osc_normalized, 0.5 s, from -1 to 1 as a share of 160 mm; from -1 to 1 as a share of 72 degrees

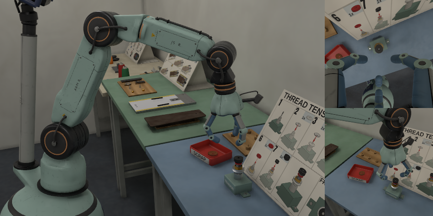R 309 -394 168, 8 -8 -99, -95 -32 -4, 59, tips 0 -37 139, 33 19 139, -33 19 139. Base. Camera -444 -1064 661, 56 74 -36, 79 -62 -5

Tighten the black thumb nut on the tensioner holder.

[-0.131, 0.131, 0.238, -0.161, -0.151, 0.001, 0.15, 0.000, -0.005, 0.001, 0.000, 0.000, 0.000, 0.000, 0.000, 0.000, 0.000, 0.000, 0.000]
